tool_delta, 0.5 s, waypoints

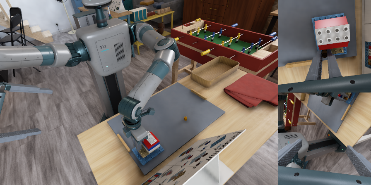R -348 346 341, 35 67 65, -39 74 -55, 128. L -72 671 394, 0 100 0, 56 0 -83, 14. Camera 732, -6 65 75, 100 10 0

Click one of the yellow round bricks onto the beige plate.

R500500500 L500500502500500500511
